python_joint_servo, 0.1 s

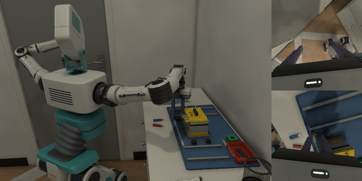R joints 43 112 -39 116 -73 89 3, 287 -492 34, 0 0 -100, 15 -99 0, 35. L joints -12 117 39 114 -55 100 -141, 334 338 157, 0 0 -100, 0 -100 0, 128. Torso joints 203. Base. Camera -716 -867 610, 79 50 -37, 52 -85 -6
right.servo_j([0.759, 1.952, -0.682, 2.028, -1.273, 1.553, 0.054])
right.gripper.move(0.035)
left.servo_j([-0.208, 2.046, 0.680, 1.990, -0.959, 1.743, -2.454])
left.gripper.move(0.128)
torso.move(0.203)
base.move(0.000, 0.000, 0.000)

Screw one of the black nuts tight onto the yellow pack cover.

right.servo_j([0.751, 1.954, -0.707, 2.035, -1.284, 1.522, 0.089])
